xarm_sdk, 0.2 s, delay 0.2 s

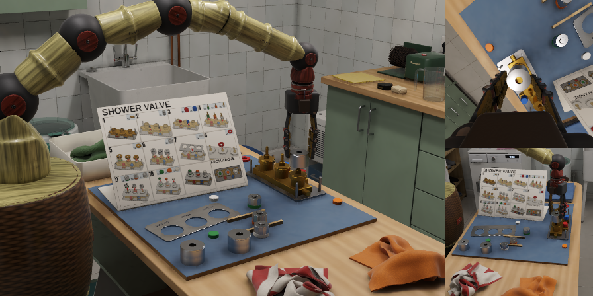R 830 -27 149, 0 0 -100, -93 37 0, 56. Base. Camera -146 -1507 755, 42 85 -32, 90 -44 1
arm.set_servo_cartesian([829.9, -27.2, 149.2, -179.9, -0.3, -111.6])
arm.set_gripper_position(361)
base.move(0.0, 0.0, 0.0)

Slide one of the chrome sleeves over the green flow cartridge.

arm.set_servo_cartesian([830.4, -27.5, 134.1, -179.8, -0.2, -111.6])
arm.set_gripper_position(300)
base.move(-0.1, 0.0, 0.0)
